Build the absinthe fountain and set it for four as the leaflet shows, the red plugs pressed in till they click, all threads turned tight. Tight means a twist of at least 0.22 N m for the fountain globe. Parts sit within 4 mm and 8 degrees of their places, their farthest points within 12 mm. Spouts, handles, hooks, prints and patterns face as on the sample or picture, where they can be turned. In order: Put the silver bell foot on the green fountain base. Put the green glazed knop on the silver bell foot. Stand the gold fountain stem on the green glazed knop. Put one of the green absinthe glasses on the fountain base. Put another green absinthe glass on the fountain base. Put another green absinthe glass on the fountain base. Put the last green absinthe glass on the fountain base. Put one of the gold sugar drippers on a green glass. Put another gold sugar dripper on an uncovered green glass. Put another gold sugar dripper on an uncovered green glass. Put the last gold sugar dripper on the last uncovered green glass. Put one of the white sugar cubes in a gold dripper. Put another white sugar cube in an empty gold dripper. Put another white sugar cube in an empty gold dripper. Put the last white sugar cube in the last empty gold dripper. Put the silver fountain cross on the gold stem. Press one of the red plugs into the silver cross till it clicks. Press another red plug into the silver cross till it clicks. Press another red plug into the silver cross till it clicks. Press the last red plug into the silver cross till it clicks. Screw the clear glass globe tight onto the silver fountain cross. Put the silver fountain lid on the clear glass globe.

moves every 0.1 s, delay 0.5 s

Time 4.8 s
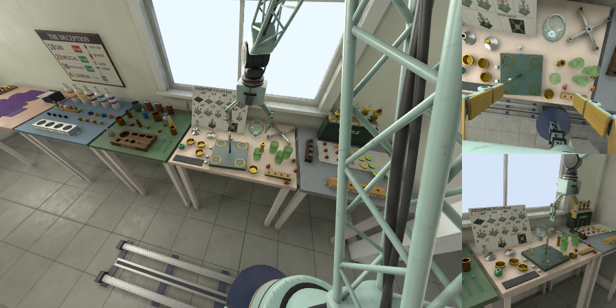C548 R519628412500600500597500476176e535466324

hold
B500505500
B500517500
B500532500
B500545500
B500552500
B499551500
B499543500
B500529500
B501513500
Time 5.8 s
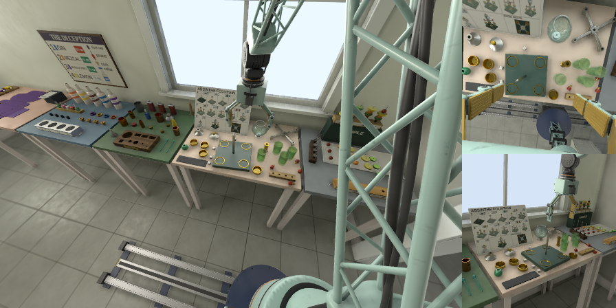C548 R519628412499600500597501476176e538466324

hold
hold
hold
hold
hold
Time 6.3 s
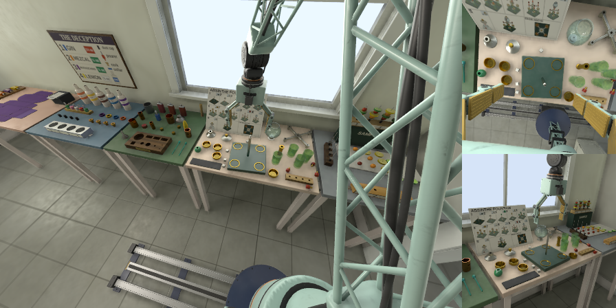C548 R520628411501600500597499476176e536466324

R495501505500500500460
R488503512500500500460
R477507523500500500460
R469510531
R463511537500500500460
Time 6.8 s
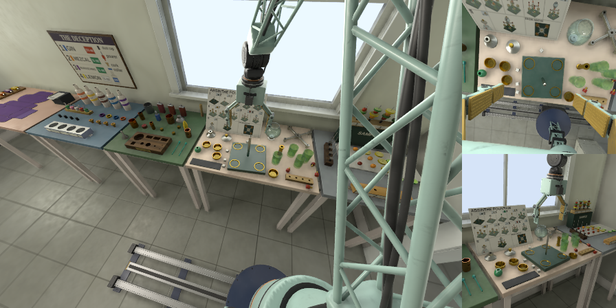C548 R519628412500600500597500476176e535466324

R462511538501500500460
R461510539501500501460
R461510539502500501460
R462511539502500501460
R462511538502500501460
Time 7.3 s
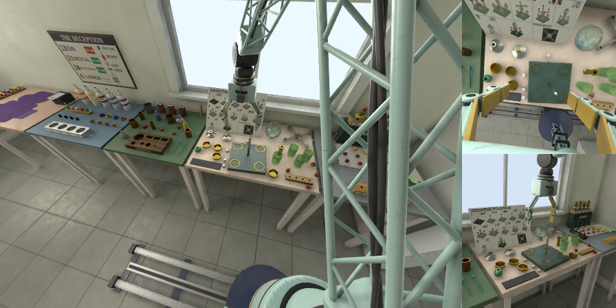C548 R509631422500600499597499476146e530471331

R462511539502499501467
R461512539
R461511539
R462511539
R465511536
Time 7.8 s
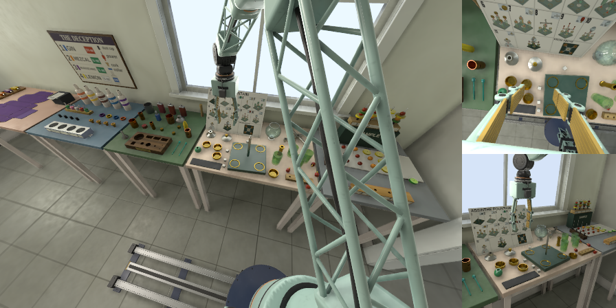C548 R489636442501600498597498475074e518488346

R469510532
R476507524
R485504516
R493502509
R496501505
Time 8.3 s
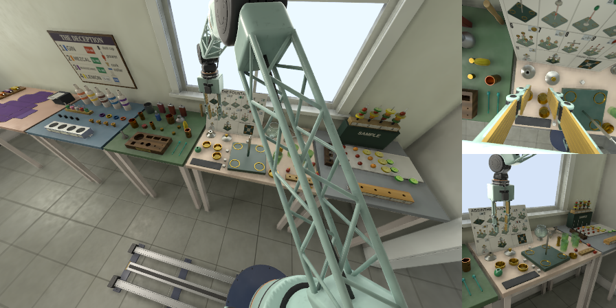C548 R469642461502600498597498476048e506509360

hold
hold
hold
hold
hold
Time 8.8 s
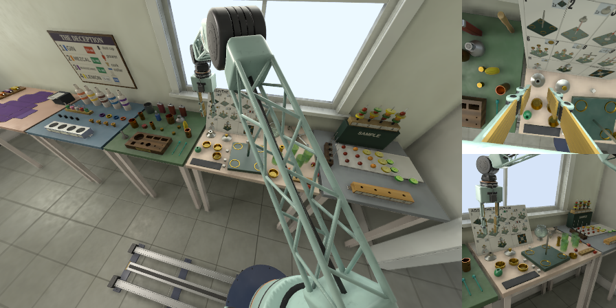C548 R460644471501600499597499476048e500524367

R500502500
R500507500e501506500
R500515500e501514500
R500522500e501521500
R500527500e500524501
R500525500e500523501
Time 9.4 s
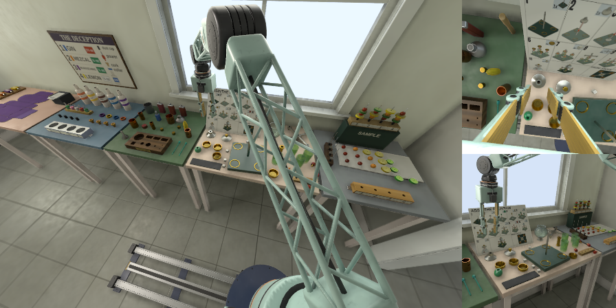C548 R460644471500600500597500476048e500523366

R500522500e501520500
R500518500e501519500
R500519500e501519500
R500521500e501520500
R500520500e501520500
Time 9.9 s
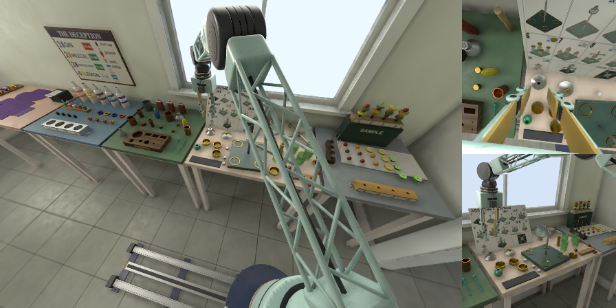C548 R460646471500600500597500476048e500524367

R500520500e501520500
R500519500e501520500
R500518500e501519499
R500513500e501517499
hold
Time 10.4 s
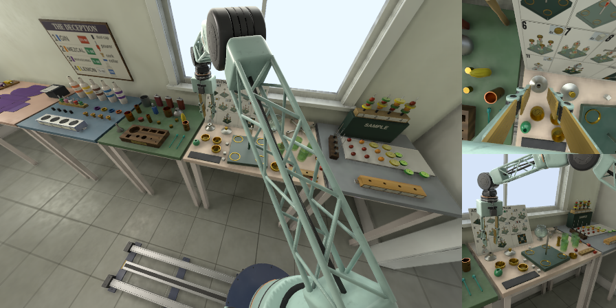C548 R460646471500600500597500476048e500525367

hold
hold
hold
hold
R500507501
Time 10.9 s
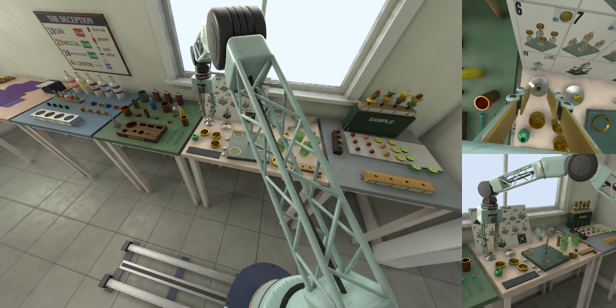C548 R460645471500600500597500476048e500523367

R499514502
R499518502
R500516501500501500472
R500510501
R500506501
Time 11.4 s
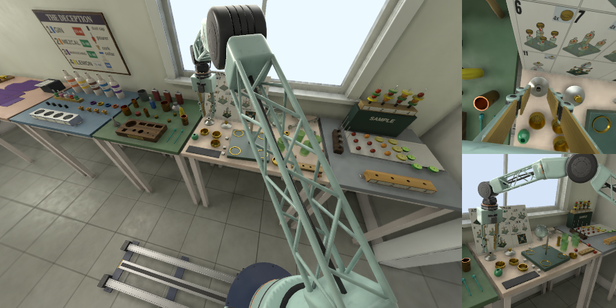C548 R460645471500600500597500476048e500523366

hold
hold
hold
hold
R501493499500500501490
